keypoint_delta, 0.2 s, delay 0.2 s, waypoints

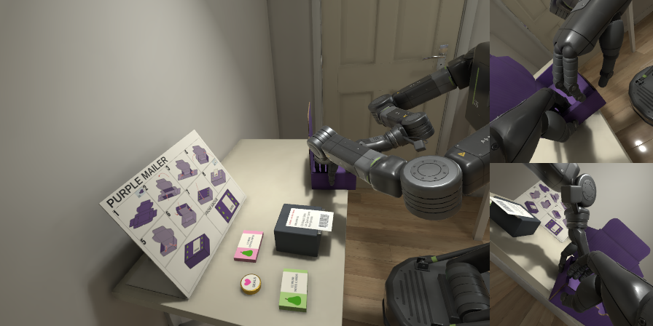R 299 490 805, -42 91 6, -89 -42 14, 35, tips 15 21 124, 22 71 126, 4 72 125, -12 73 121, -27 74 109. L 223 526 814, 0 100 1, -32 1 -95, 4, tips 16 -41 122, 21 -61 126, 4 -60 125, -12 -59 120, -28 -57 110. Base. Camera 1382, -7 45 89, 99 14 0

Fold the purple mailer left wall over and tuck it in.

R514444627521498457551528457t500515497i500492498m500494499r500495500l500496500 L463505506502500505499500497t500486494i500511497m500504498r500500499l500500499 B500500500
